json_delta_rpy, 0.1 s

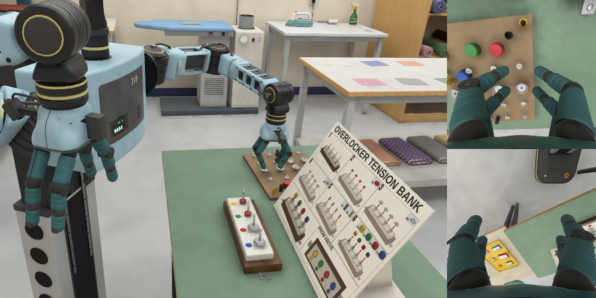R 260 -397 348, 0 0 -100, 0 100 0, 112, tips 19 -66 131, 19 66 131, -19 66 131, -19 -66 131. L 432 316 81, 0 -1 -100, -91 -41 1, 36, tips 19 26 131, 19 -26 131, -19 -26 131, -19 26 131. Base. Camera 578 -807 660, -23 87 -44, 96 28 5

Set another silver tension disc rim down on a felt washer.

{"left": {"position": {"x": 5.6, "y": 25.4, "z": -4.9}, "rotation": {"roll": 0.0, "pitch": 0.1, "yaw": -0.3}, "grip": 0.33}}
